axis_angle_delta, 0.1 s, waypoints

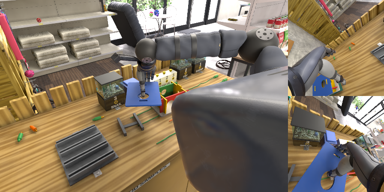R 609 -212 129, 0 0 -100, 84 -54 0, 86, tips 16 -1 125, 21 100 126, 3 99 125, -12 99 121, -28 97 106. L 580 340 250, 0 0 -100, -100 0 0, 96, tips 15 12 123, 21 -106 124, 4 -106 125, -13 -107 122, -28 -104 102. Camera 91 129 501, 69 -46 -56, -57 -82 -3

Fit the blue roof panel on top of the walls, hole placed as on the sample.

right position: 0.2 -0.4 0.0; rotation: 0.06 -0.01 1.00 5.2; gripper: 7.1; thumb: 0.0 1.0 0.1; index: 0.0 -0.4 0.1; middle: 0.0 -0.2 0.0; ring: 0.0 -0.2 0.0; little: 0.0 0.0 0.1
left position: 0.0 0.0 0.0
